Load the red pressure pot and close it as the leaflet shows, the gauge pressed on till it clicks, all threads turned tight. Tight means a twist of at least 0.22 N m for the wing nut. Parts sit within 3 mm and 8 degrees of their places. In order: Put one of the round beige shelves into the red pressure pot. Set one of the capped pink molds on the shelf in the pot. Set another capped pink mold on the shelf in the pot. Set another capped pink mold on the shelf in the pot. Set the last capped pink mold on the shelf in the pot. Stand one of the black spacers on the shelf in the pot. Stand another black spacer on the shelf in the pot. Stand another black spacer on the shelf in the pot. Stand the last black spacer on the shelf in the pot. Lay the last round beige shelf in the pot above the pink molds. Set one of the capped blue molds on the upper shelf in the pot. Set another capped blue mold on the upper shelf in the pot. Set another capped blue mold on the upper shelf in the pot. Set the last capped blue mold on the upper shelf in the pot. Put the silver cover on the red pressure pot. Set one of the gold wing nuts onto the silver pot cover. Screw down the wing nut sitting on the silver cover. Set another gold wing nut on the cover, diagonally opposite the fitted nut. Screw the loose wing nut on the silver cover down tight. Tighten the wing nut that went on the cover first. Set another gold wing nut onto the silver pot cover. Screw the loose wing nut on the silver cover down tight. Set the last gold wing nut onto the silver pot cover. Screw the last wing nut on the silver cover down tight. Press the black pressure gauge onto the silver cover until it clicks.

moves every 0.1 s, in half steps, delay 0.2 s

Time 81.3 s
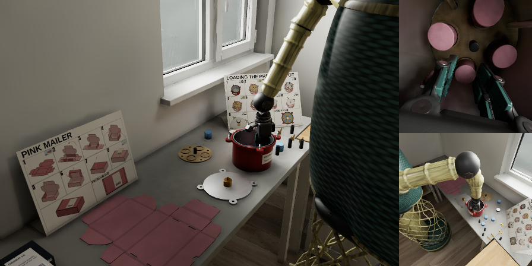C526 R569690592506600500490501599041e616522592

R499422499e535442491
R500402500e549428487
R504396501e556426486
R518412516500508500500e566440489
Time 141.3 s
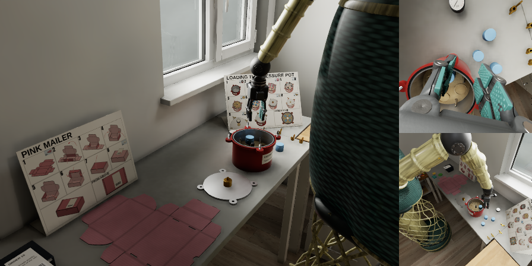C526 R564659621499600504599501511049e617497583

R532548569499502499500
R519580544499502499500
R505596518497500500500
R499588501e484574518
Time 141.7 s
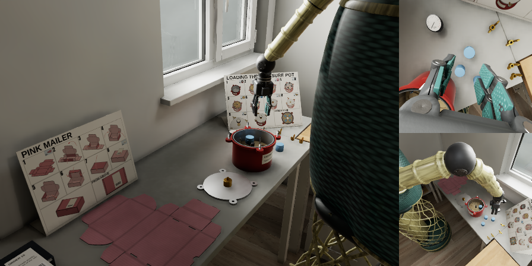C526 R573663640499600502599501510049e631510591

R498564496e488552511
R498536496
R496512496
hold
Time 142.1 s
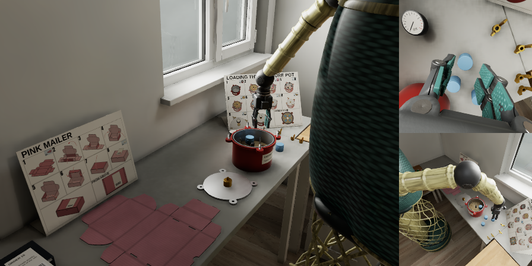C526 R574681643499600500599501510049e629526595

hold
hold
R500500500
R500502500
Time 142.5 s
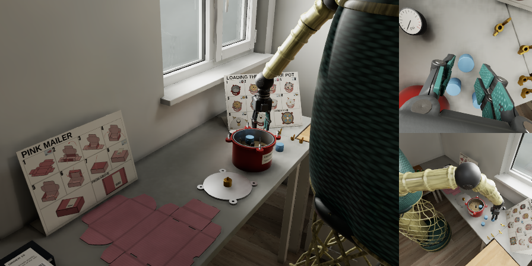C526 R574683643499600501599501510049e628527596

R500514500
R500526500
R500538500
R500542500
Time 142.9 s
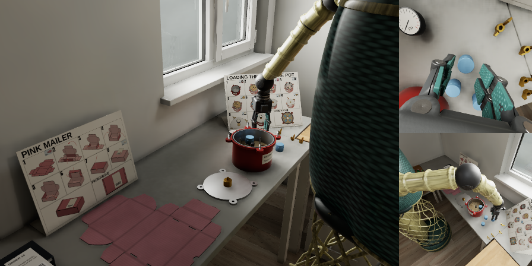C526 R574685643499600500599501510049e627528596

R501540499
R499528499
R499514499
hold
